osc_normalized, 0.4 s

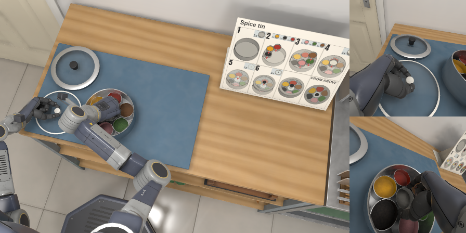R 504 -4 62, 0 0 -100, 86 -50 0, 38, tips 15 10 124, 14 81 126, 6 45 63, -10 42 56, -22 42 51. L 474 204 35, 23 -66 -72, -94 -34 0, 7, tips 15 -31 124, 16 -62 125, 7 -44 65, -9 -41 58, -21 -41 52. Base. Camera 164 -326 1212, 31 7 -95, 23 -97 0

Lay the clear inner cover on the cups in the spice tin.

[-0.037, -0.098, 0.310, 0.144, -0.059, 0.040, 0.19, 0.008, 0.020, 0.001, -0.001, 0.006, 0.000, 0.000, -0.001, 0.025, 0.001, -0.003, 0.019, -0.002, -0.006, 0.016, 0.007, -0.054, 0.377, -0.002, 0.003, -0.026, 1.00, 0.000, 0.000, 0.000, 0.000, 0.000, 0.000, 0.001, -0.007, -0.012, -0.006, -0.012, -0.008, -0.003, -0.009, -0.010, 0.000, 0.000, 0.000]
